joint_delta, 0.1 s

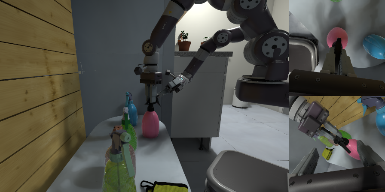R joints -30 37 54 58 -71 -63 -110, 428 241 664, 0 97 -24, 77 -15 -62, 94. L joints 24 29 19 97 0 36 -118, 426 352 636, -1 0 -100, 100 -8 -1, 15. Torso joints 419. Camera 15 823 786, 68 -71 -21, -72 -69 0

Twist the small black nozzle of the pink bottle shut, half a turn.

R499499500501500501500460 L500500500500499499500494
